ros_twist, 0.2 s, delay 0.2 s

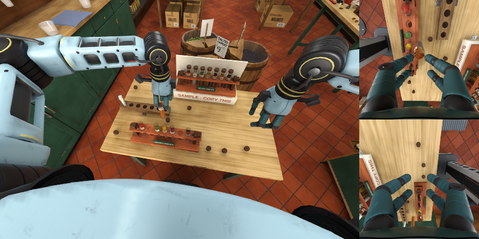R 384 -221 312, 0 0 -100, -100 2 0, 30, tips 19 -23 131, 19 23 131, -19 23 131, -19 -23 131. L 435 123 269, -1 0 -100, 100 0 -1, 20, tips 19 18 132, 19 -18 133, -19 -26 131, -19 26 131. Base. Head 9 59. Camera 120 10 687, 50 8 -86, 16 -99 0

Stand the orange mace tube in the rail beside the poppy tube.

right_twist: {linear: {x: 0.000, y: -0.004, z: -0.001}, angular: {x: 0.00, y: 0.00, z: 0.00}}
right_gripper: {position: 0.030}
right_thumb: {thumb_x: 0.000, thumb_y: 0.000, thumb_z: 0.000}
right_index: {index_x: 0.000, index_y: 0.000, index_z: 0.000}
right_middle: {middle_x: 0.000, middle_y: 0.000, middle_z: 0.000}
right_ring: {ring_x: 0.000, ring_y: 0.000, ring_z: 0.000}
left_twist: {linear: {x: -0.061, y: -0.127, z: -0.125}, angular: {x: -0.02, y: 0.02, z: 0.00}}
left_gripper: {position: 0.005}
left_thumb: {thumb_x: 0.000, thumb_y: 0.000, thumb_z: 0.000}
left_index: {index_x: 0.000, index_y: 0.000, index_z: 0.000}
left_middle: {middle_x: 0.000, middle_y: 0.000, middle_z: 0.000}
left_ring: {ring_x: 0.000, ring_y: 0.000, ring_z: 0.000}
cmd_vel: {linear: {x: 0.000, y: 0.000}, angular: {z: 0.00}}
head: {pan: 0.00, tilt: 0.00}
